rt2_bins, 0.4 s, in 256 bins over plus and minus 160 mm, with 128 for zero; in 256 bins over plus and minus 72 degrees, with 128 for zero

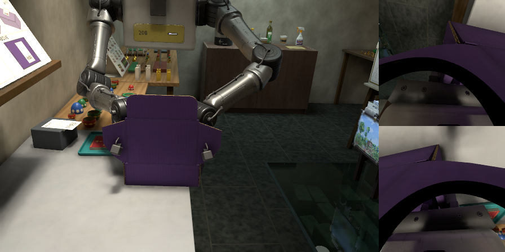R 576 -21 855, 0 2 -100, 6 -100 -2, 18. L 566 185 845, 0 -1 -100, 5 -100 1, 9. Base. Camera 1422 180 1340, -92 -3 -38, -4 100 4

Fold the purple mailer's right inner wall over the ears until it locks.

0 128 128 131 128 128 128 255 128 128 128 128 128 128 255 128 128 128
